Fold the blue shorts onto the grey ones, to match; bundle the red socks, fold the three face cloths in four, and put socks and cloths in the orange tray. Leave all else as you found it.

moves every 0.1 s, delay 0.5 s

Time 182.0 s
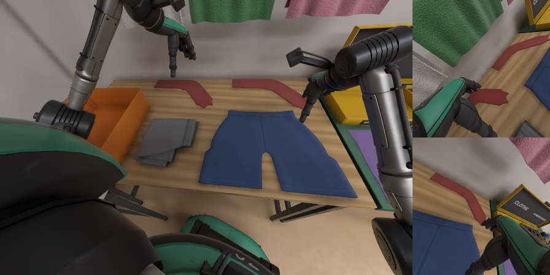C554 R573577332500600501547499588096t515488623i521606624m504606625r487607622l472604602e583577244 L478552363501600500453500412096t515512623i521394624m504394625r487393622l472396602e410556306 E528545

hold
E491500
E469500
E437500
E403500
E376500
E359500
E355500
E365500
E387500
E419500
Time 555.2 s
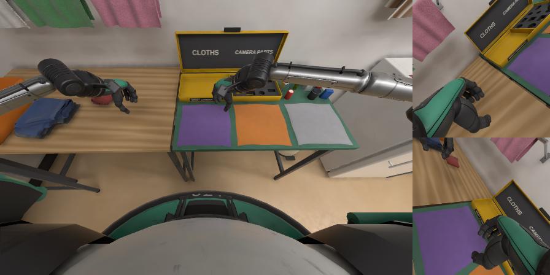C560 R517600346500600500444500583038t515520624i521573625m504573625r487574621l472576609e605538286 L429598342500600501482501402042t515482624i521425625m504425625r488424622l472422609e375541248 E500557

R504508489500502500500 L518507493500502500500t500495500m500505500r500505500
R506509489500503500500t500501500i499500500m501500500 L521508492500502500500t500496500i500504500m500504500r500505500l500504500
R506510487500503500500t500508498i500497499m500498499 L523510491500503500500i500501500m500501500r500503500
R506511486500503500500t499500500i500501500m500499500 L525511491500503500500t500492498i500504499m500502499
R506513486500503500500t500507499i500496500m500497500 L526513491500503500500t500500499i500501500m500501500
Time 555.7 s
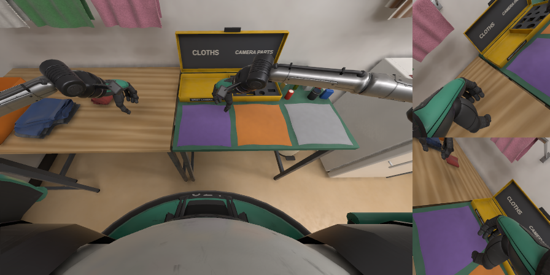C560 R517601344500600500445500583032t515523624i521571625m504570625r487571621l472573609e605538285 L432598341500600501481501402035t515479624i521428625m504429625r488427622l473426609e375542249 E500557

R505514486500503500500t501512497i500493499m500496499 L526515490499504500500t500495499i500503500m500502500
R505515487500504500500t500498500i500501500m500501500 L527516489499504500500t500503501i500500501m500500501
R504515487500504500500i500502500 L527516490500504500500t500498501i500501500m500501500
R504516488500504500500t499491502i500504501 L527517490500503500500t500503501i500499500m500499500
R503517488500504500500 L526518490500503500500
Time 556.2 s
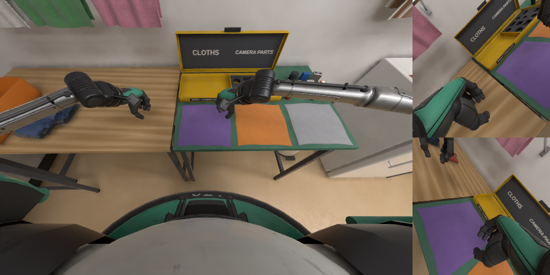C560 R520607338500600500449500586025t515528624i521569625m504567625r487569621l472571609e609541282 L444604337500600501476501403024t515471623i521433625m504432625r488431621l473430609e378548252 E500557

R503517489500503500500 L525519490500504500500
R502517490500503500500 L523519491501504500500
R502517491500503501500e500507497 L522519492501503500500
R501517491501503501500e499506498 L520519493501503500500
R501516493501503500500e499507498 L518519493
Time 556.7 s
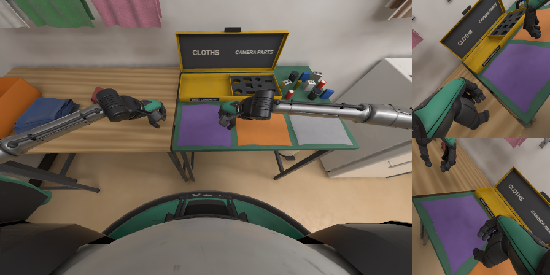C560 R522615331500600500456500590027t515526624i521568625m504568625r487569621l472571609e610546278 L458613331500600500470500405026t515473624i521433625m504432625r488431621l473430609e383558255 E500557

R500515493500503500500 L516517494501502500500
R501513495500502500500 L514516495501502499500
R501510496501502500500 L511514496501502499500
R500506498 L507508497
hold
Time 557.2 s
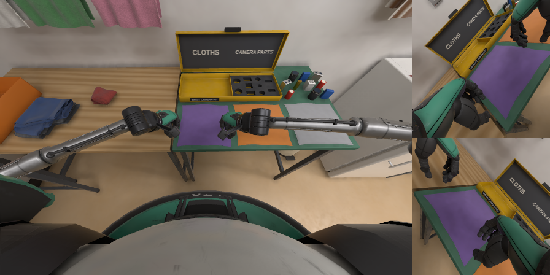C560 R523624327499600501460499592027t515526624i521568625m504568625r487569621l472571609e610550276 L469623327500600501465501406027t515474624i521432625m504432625r488431621l473430609e388567257 E500557

hold
hold
R500503500 L500503499
R500507500 L501506499
R500509500 L502509499
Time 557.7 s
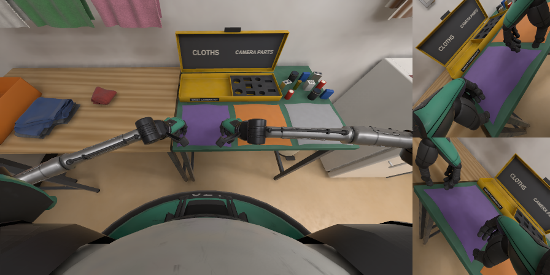C560 R523629325499600502463498593027t515526624i521568625m504568625r487569621l472571609e610553276 L474629326501600502462502407027t515474624i521432625m504432625r488431621l473430609e391571257 E500557

R500509500500499500500 L503510499499501500500
R501509500 L503509498e502501502
R501508500 L501507499e501501502
L500504499e501501500
Le501501500
hold
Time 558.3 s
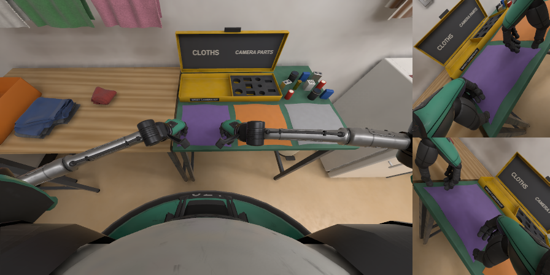C560 R523632325499600502463498593027t515526624i521568625m504568625r487569621l472571609e609554276 L475632325501600502462502408027t515474624i521432625m504432625r488431621l473430609e392573257 E500557

R500500500 L500500500
R500501500
R500502500 L500502500
R500504500 L501504500
R500505500 L501506500
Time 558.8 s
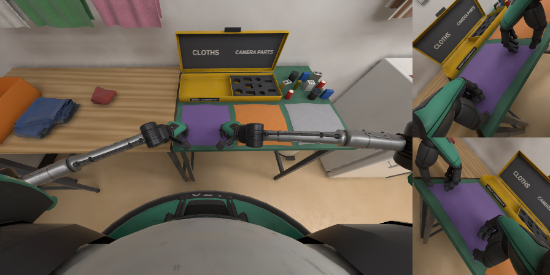C560 R523634325499600502462498593027t515526624i521568625m504568625r487569621l472571609e609555276 L475634325501600501462501408027t515474624i521432625m504432625r488431621l473430609e393573257 E500557

R500505500 L500506500
R500505500 L500505500501499500500
R500500500 L500500500500500500500
hold
R500500501 L500500501500500500500
hold
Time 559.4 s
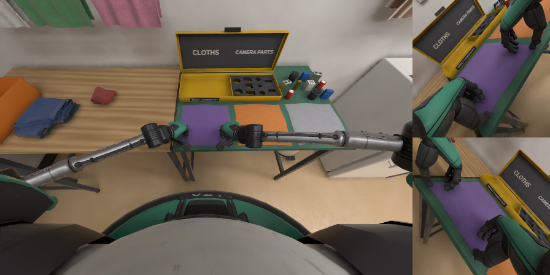C560 R523636325499600502462498593027t515526624i521568625m504568625r487569621l472571609e608556276 L475636325501600501462502408027t515475624i521432625m504432625r488431621l473430609e393573257 E500557

Lt500499500
hold
hold
R500501500 L500502500
R500502500 L500503500
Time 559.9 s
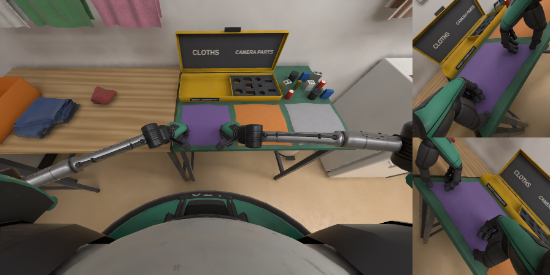C560 R523636325499600501462498593028t515526624i521568625m504568625r487569621l472571609e608556275 L475636325501600501462501408028t515475624i521432625m504432625r488431621l473430609e393573257 E500557

hold
R500502500t500500501 L499504500
L499503500
R500503500t501499501
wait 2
Rt501506500i500496500m500496500r500496500l500495500 Lt500496500i500504500m500505500r500504500l500504500
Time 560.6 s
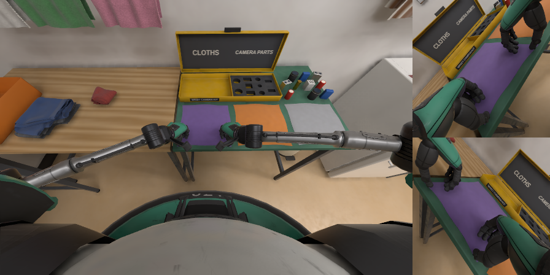C560 R523636326499600502462498593027t515526625i521568625m504568625r487569621l472571609e608556276 L475636325501600501462502408027t515474624i521432625m504432625r488431621l473430609e393574257 E500557

R501502500 Lr500505500l500505500
R501502500500501500500i500496500m500496500r500495500l500495500 Li500505500m500505500r500505500l500505500
Rt500507499i500496500m500496500r500495500l500494500 Lt500495500i500505500m500505500r500505500l500505500
Rt500503499i500496500m500496500r500495500l500495500 Li500505500m500505500r500505500l500505500
Ri500496500m500496500r500495500l500494500 Lt500497500i500505500m500505500r500505500l500505500
Ri500496500m500495500r500495500l500494500 Lt501500500i500505500m500506500r500505500l500505500
Ri500496500m500496500r500495500l500494500 L500502502i500505500m500505500r500505500l500505500
Ri500495500m500495500r500495500l500494500 Li500505500m500506500r500505500l500505500
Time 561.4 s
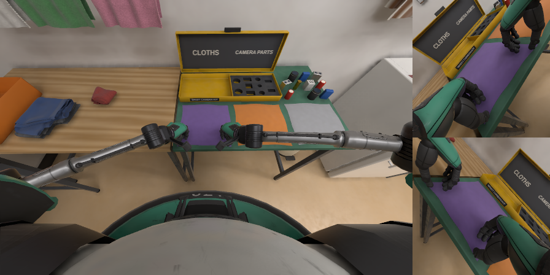C560 R523636325499600501463499593020t515529625i521564625m504564625r487563621l472565609e608556276 L475636325501600501462502408020t515473624i521437625m504437625r488437622l472435609e393574257 E500557

Ri500495500m500495500r500495500l501494500 L500503501i500506500m500506500r500505500l500505500
Ri500495500m500495500r500495500l501494500 Li500506500m500506500r500505500l500505500
Rt500503500i500495500m500495500r500495500 L499503500i500506499m500507499r500505500l500505500
Ri500495500m500495500r500495500 Lt500492499i500503499m500503499r500505500l500505500
Ri500495499m500495500r500496500 Lt501486497i500505498m500504498
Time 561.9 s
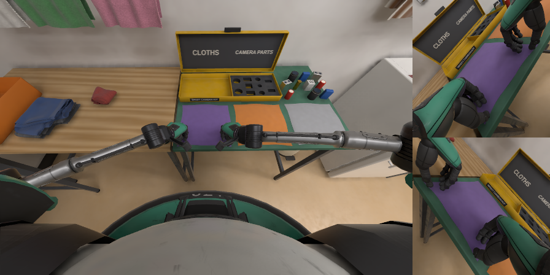C560 R523636325499600501463499593014t515528625i521557625m504557625r487556622l472555609e608556276 L475636325501600501462501408014t515474625i521445626m504445626r488445622l472443609e393574257 E500557

R500502501t500507499m500499500l500499500 Lt501480495i499507497m500505497
Rt501514497i500496498m500497498 Lt502481494i499507497m500507497
R500502500t502520495i499494498m500496498 L499503499
Rt502523493i499493497m501495497
L499503500i500507497m500502499
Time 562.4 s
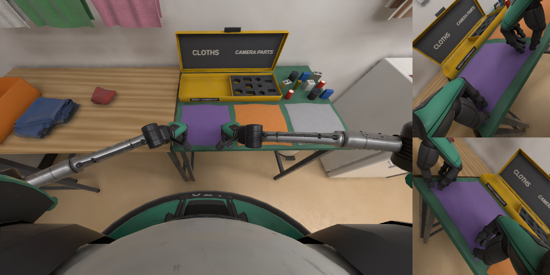C560 R523636325499600501463499593008t515528625i521550626m504551626r487548622l473550609e608556276 L476636325501600502462502408001t515468624i521454624m504449626r487452622l472451609e393574257 E500557

Ri499492497m500497499
R500501501
R500502501 Lt503486496i499508497m501503500
Rt502514495i500491496
Rm501497499 Lm501503499
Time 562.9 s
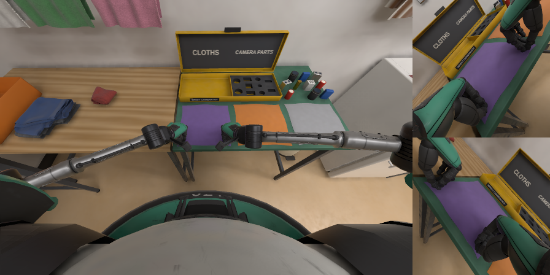C560 R523636325499600501463498593000t515539623i521548625m505547624r487547622l473549610e608556276 L475636325501600502462502408000t514462623i520454624m504455623r487453622l472451609e393574257 E500557

R500503501 L500503501t503486495
R499503502 L500503502
R499502504501500500500 L501503504501500500500
R499502505 L501503505
R499502505 L502503505501500499500
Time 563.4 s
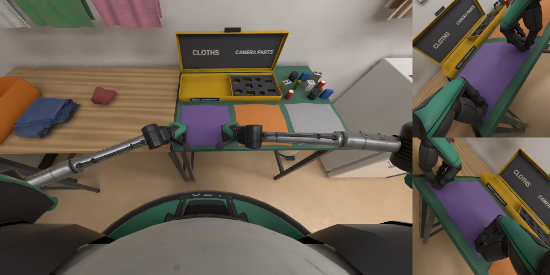C560 R523636326499600502463498593000t514539623i522547624m504546624r487547622l473549610e608556276 L475636325501600502462502408000t514461623i520454624m505456624r487453622l472451609e393574257 E500557

R499502506501500500500 L502502506
R498502506 L502502506501500500500
R498502505501500501500 L501502506502500500500
R499502505 L501502505
R499502505501500500500 L501503505
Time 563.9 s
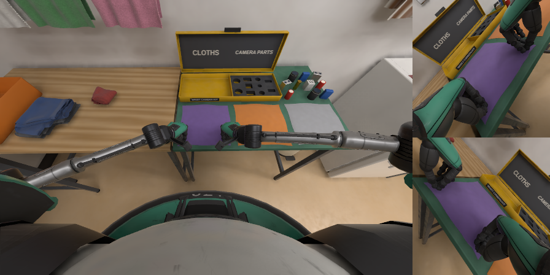C560 R523636327499600502463497593000t514539623i522546624m505545624r487547622l473549610e608557276 L476636326501600503462503408000t514462623i520454624m505456624r487453622l472451609e394574258 E500557

R499502505501500500500 L501503505501500499500
L500502504
hold
hold
hold
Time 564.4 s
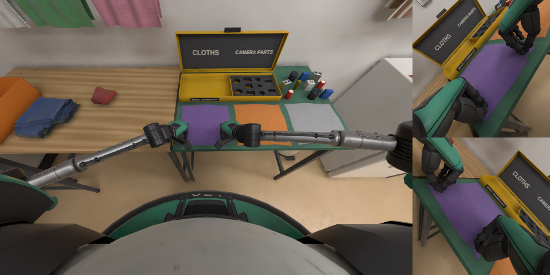C560 R522636328499600504463496593000t515539623i522546624m505545624r487547622l473549610e607557277 L477636328501600504462504408000t514462623i520454624m505456624r487453622l472451609e395575258 E500557

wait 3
R500499501 L500500501
R500496500 L500497500
R500493499 L500494498
R501492496 L500492496
R501491495 L500491495
R500492496 L500492496
Ri498494497m500500499r500504500l500504500 Li500507497m500499499r500496500l500498500
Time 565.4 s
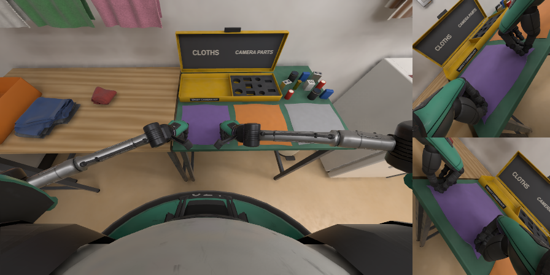C560 R522635328498600504463496593000t515540623i522547624m505546624r487547622l473549610e607557276 L477636328502600505462505408000t514461623i520453624m505456624r487453622l472451609e395575258 E500557

Li500506497l500496500
Rt502513495l499504500 Lr500497500
Rt502507497i498498499m500504500r500505501l499505501 Lt502493497i499501498m499496500r500495501l499494501
Rt500491500i501513502m499516502r500516501l498514501 Lt500509501i500487502m499484502r499485501l498486502
R500500500499500500500t500476501i501528501m499527502r500526500l499523501 L500500500499500500500t500524502i501477502m499473503r500474500l499477501
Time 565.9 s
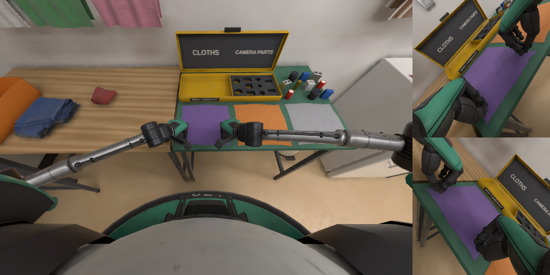C560 R522632327498600504463495593000t515540623i522547625m505546624r487548622l473549609e608556276 L477632326502600505462505408000t515461623i521453625m505455624r487452622l472451609e393573257 E500557

R500500501t500473502m500528501r501521500l501523499 L500500501t500527502i501473501m500472501l500479500
R500501502499500499500i499519499m500518499r501511499 L499500501499500501500i500479499r501488499
Ri498508499r500507499l501508498 L499500501499500501500i499490499r500493499l502491498
R500501501499500500500 L500501501498500501500
R500500501499500500500l500502500 Lr500497500
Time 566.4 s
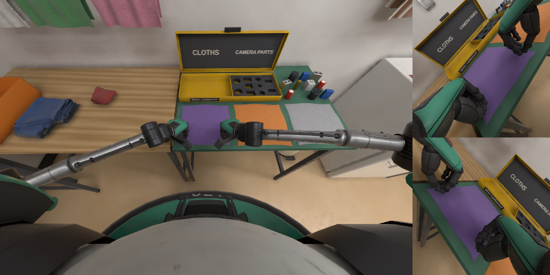C560 R522632327498600504463496593011t515534623i522560626m504561626r487565623l471565611e608556276 L477632326502600504462505408011t515466623i522441626m504439626r487436623l470436611e393573257 E500557

R500500501499500499500r500501500
R500501501499500499500 L499500501499500500500
R500501501498500500500 L499501501498500501500
hold
R500500501499500500500 L500500501499500500500
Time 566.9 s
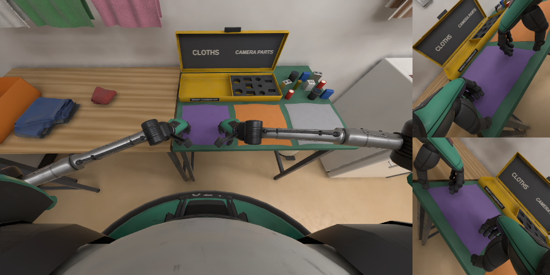C560 R522632327499600502463498593050t515514624i521579625m504579625r487580621l472581609e608555276 L477633327501600502462502408050t515486624i521421626m504421625r487420621l472419609e394574258 E500557

R500501500499500499500 L500500501499500500500
R500501500
L500500500499500501500
R501500501499500500500
L500500500
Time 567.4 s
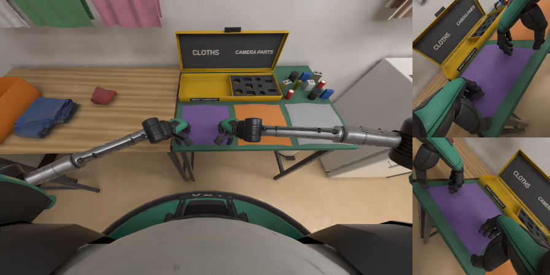C560 R522633328500600500463500593050t515514624i521579625m504579625r487580621l472582609e607555277 L476633327500600500462500408050t515486624i521421626m504421625r488420622l472418609e394574259 E500557

hold
hold
L500500500
R500502499 L500502500
R500504499 L500504500
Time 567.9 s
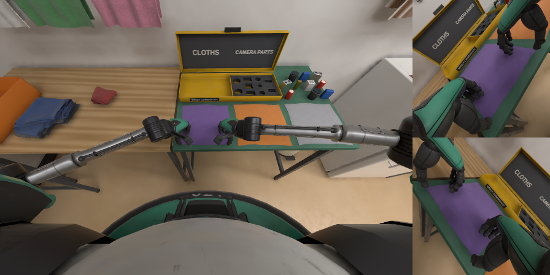C560 R522633328500600498463502593050t515514624i521579625m504579625r487580621l472582609e607555278 L476633327499600498462498408050t515486624i521421626m504421625r488420622l472418609e395574260 E500557

R499505500 L500505500
R499505500 L500504500
R500504500 L500504500500499499500
R500504500 L500504499
R500504500 L500504499
R500500500 L500500500
Rm500501501
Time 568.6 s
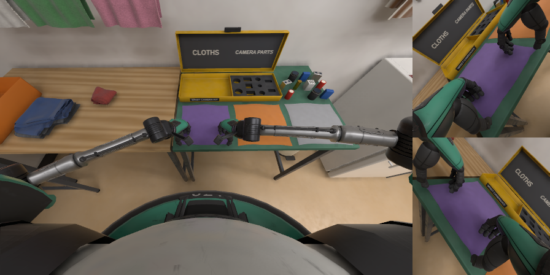C560 R522635328500600498463502593050t515514624i521579625m504579625r487580621l472582609e606556278 L476635327499600498462498408050t515486624i521421626m504421625r488420622l472418609e395574260 E500557

R500500500
Li500500499
hold
hold
hold
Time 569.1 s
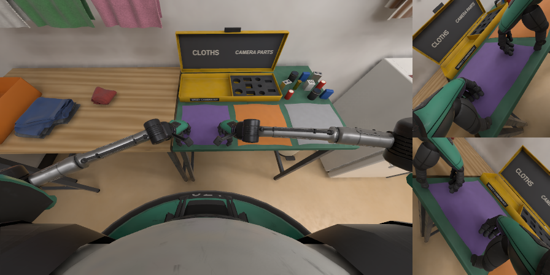C560 R522636328500600498463502593050t515514624i521579625m504579625r487580621l472582609e606557278 L476636328500600499463499407050t515486624i521421626m504421625r488420622l472418609e395575259 E500557

R500501500m501501500 L500501500
R500502500 L500502499
R500503499 L500504499
R500503499500500500500 L500505499i500500501m500499501
hold
Rm500501501
hold
R500504500
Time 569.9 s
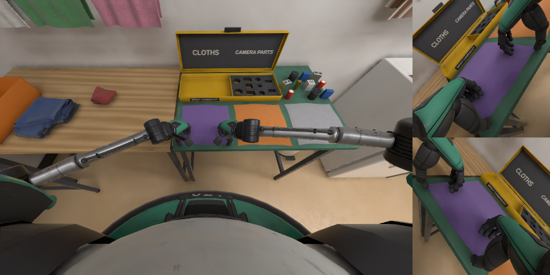C560 R522636328500600499463501593050t515514624i521579625m504579625r487580621l472582609e606557278 L476636328500600499463499407050t515486624i521421625m504421625r488420622l472418609e396575259 E500557

Li501499500
Li501498500
Ri501501500 Lm501498501
Rm500502501
Rt500501500i501500500m500500501r500499500l500499500 Lt500499500i500500501m500500501r500501500l500502500
R500503499500500500500t500505500i500495500m500496500r500495500l500495500 Lt500495500i500505500m500504500r500505500l500506500
R500503499501500500500 L500504499500500500500m500505500l500506500
R500503500t500505500m500495500r500495500l500496500 Lt500495500i500506500m500505500r500505500l500506500
R500503500t500504500i500495500r500495500l500495500 L500504500t500496500m500505500r500505500l500506500
R499504501t500504500i500495500m500495500r500495500 L500505501i500505500m500505500r500505500l500506500
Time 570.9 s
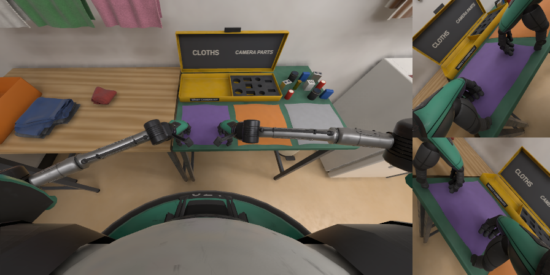C560 R522636328500600500463500593050t515514624i521579625m504579625r487580621l472582609e606557278 L476636328500600500463500407050t515486624i521421625m504421625r488420622l473419609e395575259 E500557

R499504502t500505500i500495500r500495500l500495500 L501505502t500496500i500506500m500505500r500505500l500506500
R499503503i500495500m500495500r500495500l500495500 L501505502t500496500i500506500m500505500r500505500l500505500
R499504503t501506500i500495500m500495500r500495500l500495500 L501505502t500495500i500506500m500505500r500505500l500505500
R499504503t501506500i500495500m500495500r500495500l500495500 L501505502t500495500i500506500m500505500r500505500l500505500
R499503503499500500500t501507499i500495500m500495500r500495500l500495500 L501505502t500494500i500506500m500505500r500505500l500505500
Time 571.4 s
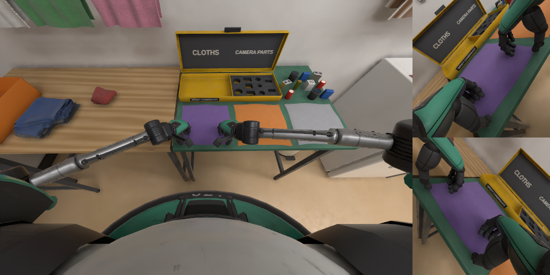C560 R522636329500600501463499593041t514518625i521574625m504575625r488572621l472574609e606557277 L477636329501600501463501407040t515481624i521426626m504426625r488428622l472429609e396575259 E500557

R499503503t501508499i500494500m500495500r500495500l500495500 L501505502t500494500i500507500m500505500r500505500l500505500
R499504504499500500500t500507499i500494500m500495500r500495500l500494500 L501505503498501501500t500494500i500507500m500506500r500505500l500504500
R499503503t500504500i500495500m500495500r500495500l500494500 L500505502t500493500i500507500m500506500r500505500l500504500
R499503502t500504500i500495500m500496500r500495500l500494500 L500505502t500493500i500507500m500506500r500505500l500505500
R499504502499500499500t500504500i500495500m500496500r500495500l500494500 L500505502t500494500i500507500m500506500r500505500
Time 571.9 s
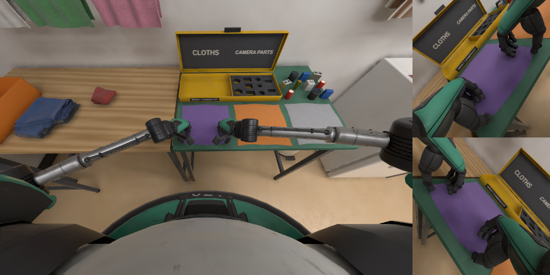C560 R521636331500600501463499593032t515522625i521568626m504569625r488564621l472567609e605557279 L477636331501600501463501407030t515477625i521432626m504433626r488436622l472436609e397576260 E500557

R499504503t500504500i500495500m500495500r500495500l500494500 L500505502t500493499i500501499m500506499r500505500l500505500
R499503503498500499500t500504500i500495500m500496500r500495500l501494500 L500505502498499501500t500493499m500506499r500505500l500505500
R499504503t500504500i500495500m500496500r500495500l501494500 L500505502t500493500m500505500r500506500l501505500
R499504503t500505500i500495500m500496500r500495500l501495500 L501504503m500504500r500506500l501505500
R500504502t500505500i500496500m500496500r500495500 L501504504t500498499m500505500r500505500
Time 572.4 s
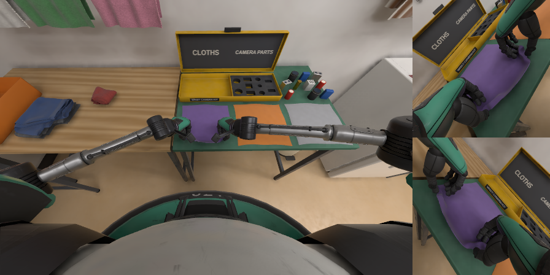C560 R520636333500600501463500593016t515530624i521560625m504561625r488557622l472558609e604558279 L478636332500600500462500407012t515468625i521441626m504442626r488443622l472443609e398576262 E500557

R500504502t500506500i500495500m500496500r500496500 Lm500505500
R500504501i500495499m500495500 Lt501492498m500501500r500498500l500499500
Rt499503499i500495499m500495500 Lt502484496i500503499m500500499l500497500
Rm501494500 Lt502477494i500506498m501501498
R501504500t500511497m501498499 Lt503474492i500508498m501502498
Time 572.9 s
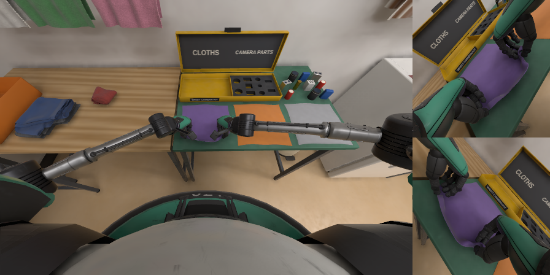C560 R520636334501600499463501593005t515534625i521553625m504554625r487549622l473550610e603557281 L479636333500600499463499407007t514467626i521440625m504449625r487452622l473450609e399577264 E500557

Rt501518495i499493497m501497498 L500504502t502478492
Rt502524492i499490496m500496497 Li500503499
Rt502523492 Li500502499m500505498
Lt500489495
hold
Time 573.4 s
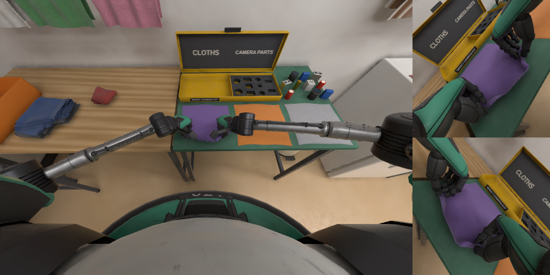C560 R520636335501600499463501593003t515533625i521550626m504551626r487547622l473549610e603557281 L479636333499600498463498407000t515462625i521445624m504449625r487450622l473448609e400577264 E500557

Rm501496498 L499503501499500500500
hold
hold
R500502499 L500501499500500500500
R500499496 L500498497
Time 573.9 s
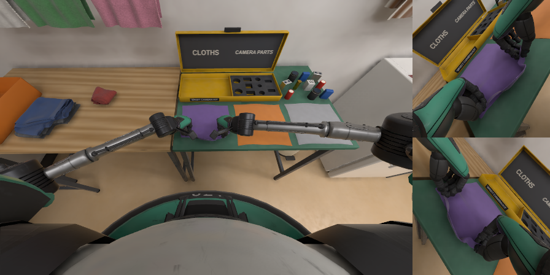C560 R520636334501600499463501593000t515536625i521551626m503551625r487547622l473549610e603557281 L479636334500600499463499407000t516453622i521444624m504452624r487450622l473448609e400577263 E500557

R500496494500500501500 L500495494501501500500
R500494492501500501500 L499493493
R501494490 L500493490
R500494487 L500495488
R500495485 L500496485
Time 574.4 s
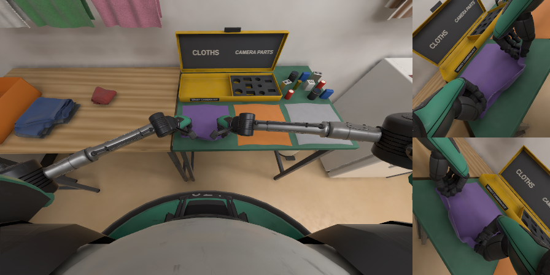C560 R520636334501600499463501593000t515537625i521551626m504551625r487547622l473549610e603557280 L479636333500600498462498407000t516452622i521443625m504452624r487450622l473448609e399576263 E500557

R500497482 L500497482
R500498480 L500498480500500499500
R500497479 L500498480
R500497485 L500498485
L500498493
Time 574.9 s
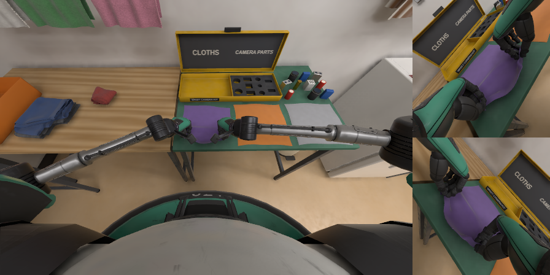C560 R520633328500600500463500593000t515537625i521551626m504552625r487547622l473549610e606557278 L479633327500600499462499408000t516451621i521442625m504452624r487450622l473448609e396575260 E500557

Ll500499500
hold
L500500500t500497499i500503499m500499500
Lt499504502i499500500m500498501
Li500499500
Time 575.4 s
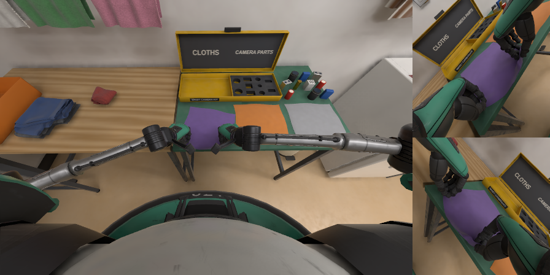C560 R520632320500600500463500593000t515537625i521551626m504552625r487547622l473549610e608558275 L478632319501600500462500408000t516451621i521442625m504452624r487450622l473448609e394574256 E500557

Lt499504501i500499500m500498501r500499500
L499499502t499512502i500494501m499489502r499491501l498492502
L499499503500501500500t498526502i500484501m499474503r499476501l497480502
L499499504501502500500t498531502i500479500m500473501r500473501l500472500
L498499503501502500500t500525500i500483499m500482499r501481499
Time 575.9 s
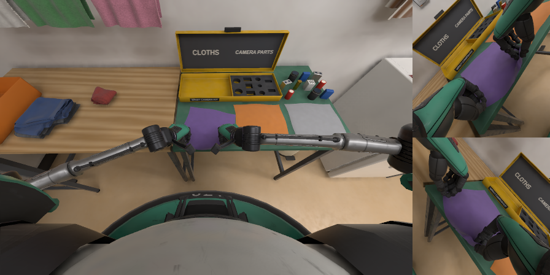C560 R520632320500600500463500593000t515537625i521551626m504552625r487547622l473549610e608558275 L479632319501600500462500408000t516453622i521441625m504451624r487450622l473447609e394574256 E500557

L498498504500502500500m500488498r501490498
L498498505500502500500i500497500r500494499l501494499
L498498506501502500500t500502500
L497498506501502500500
L497498505500503500500
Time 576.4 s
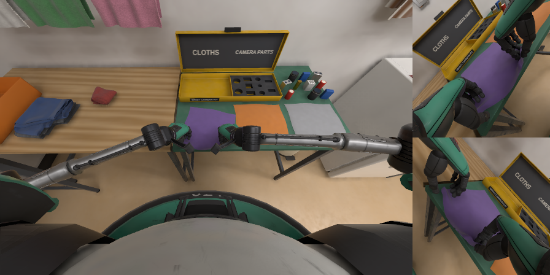C560 R520632320500600500463500593000t515537625i521551626m504552625r487547622l473549610e608558275 L478631321500600500460500408044t515482625i521421625m504425626r487423623l471421610e393574256 E500557

L497498505500503500500
L498498505501502499500
L498498506501502499500
L498498506501502500500
L498498505500502500500
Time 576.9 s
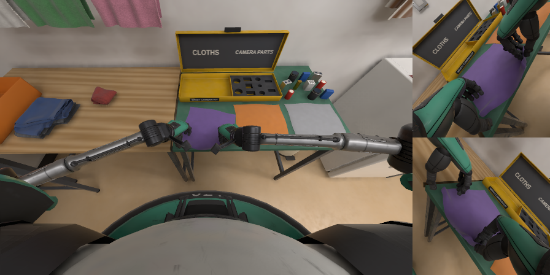C560 R520632320500600500463500593000t515537625i521551626m504552625r487547622l473549610e608558275 L477630323500600501456501410055t515488624i521418625m504418625r487418622l472415609e392572257 E500557

L498498504500502500500
L498498504501502500500
L498499503501502500500
L499499503
hold
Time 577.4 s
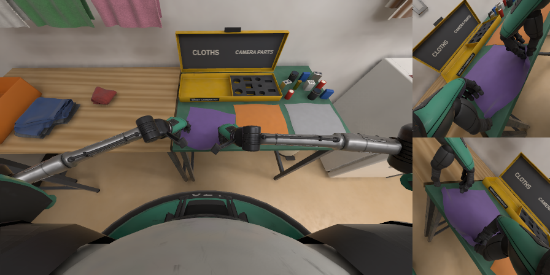C560 R520632320500600500463500593000t515537625i521551626m504552625r487547622l473549610e608558275 L476630326501600502452502412055t515488624i521418625m504418625r487418622l472415609e392571258 E500557

hold
hold
L501502499t500496500i500503500m500503500r500504500l500503500
L502505498t500495500i500502500m500501500l500504500
L503508497501499499500t500490499i500505500m500502500
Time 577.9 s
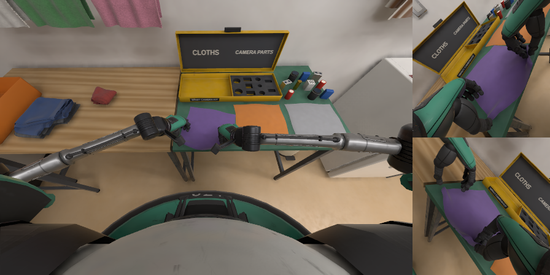C560 R520632320500600500463500593000t515537625i521551626m504552625r487547622l473549610e608558275 L475629328501600502450503413055t515488624i521418625m504418625r487418622l472415609e391570259 E500557

L504508497501498499500t500499500i500501500
L504508497t500494500i500504500m500503500
L503506497500499500500t500504500i500499500m500502500
L501503498t500503500
L500501499i500499500
hold
